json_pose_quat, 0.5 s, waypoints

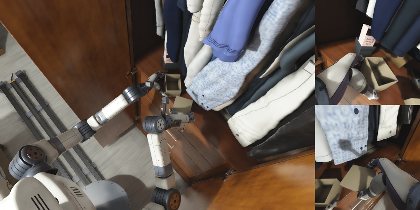R 685 27 1220, 54 36 -76, 55 -83 0, 82, tips 15 -4 124, 24 94 125, 6 93 125, -10 41 61, -21 40 55. L 755 199 1163, 63 -56 -53, -66 -75 1, 96, tips 15 15 121, 21 -106 124, 4 -109 124, -13 -103 121, -28 -100 104. Base. Camera 305 -137 2224, 29 25 -92, 75 -66 6
{"right": {"position": [0.685, 0.027, 1.220], "rotation": [0.099, -0.899, -0.271, -0.330], "gripper": 0.082, "thumb": [0.015, -0.004, 0.124], "index": [0.024, 0.094, 0.125], "middle": [0.006, 0.093, 0.125], "ring": [-0.010, 0.041, 0.061], "little": [-0.021, 0.040, 0.055]}, "left": {"position": [0.755, 0.199, 1.163], "rotation": [0.176, 0.820, -0.307, 0.450], "gripper": 0.096, "thumb": [0.015, 0.015, 0.121], "index": [0.021, -0.106, 0.124], "middle": [0.004, -0.109, 0.124], "ring": [-0.013, -0.103, 0.121], "little": [-0.028, -0.100, 0.104]}, "base": [0.000, 0.000, 0.000]}

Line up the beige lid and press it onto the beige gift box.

{"right": {"position": [0.694, 0.080, 1.228], "rotation": [0.142, -0.855, -0.396, -0.305], "gripper": 0.068, "thumb": [0.015, 0.000, 0.125], "index": [0.023, 0.092, 0.126], "middle": [0.006, 0.089, 0.125]}, "left": {"position": [0.755, 0.200, 1.164], "gripper": 0.095, "thumb": [0.015, 0.015, 0.122], "index": [0.021, -0.105, 0.125], "ring": [-0.013, -0.102, 0.121], "little": [-0.028, -0.102, 0.104]}, "base": [0.000, 0.001, 0.000]}
